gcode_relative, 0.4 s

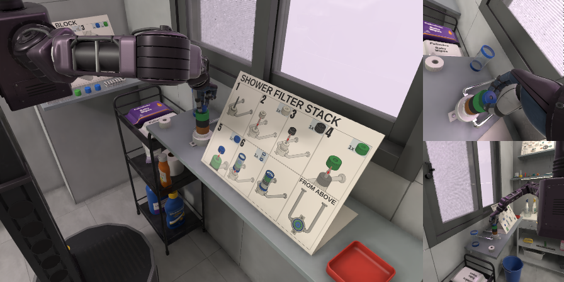R 456 -207 134, 0 -1 -100, 84 54 -1, 23, tips 11 22 105, 20 57 105, 5 57 106, -8 35 48, -18 35 43. Base. Camera -27 -880 587, 50 64 -58, 79 -61 -1

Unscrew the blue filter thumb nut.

G91 G1 X0.5 Y-0.2 Z0.4 A-0.1 B0.0 C28.3 S7.4
M100 (thumb) 1.9 0.0 -0.6
M100 (ring) -0.9 1.7 -1.8
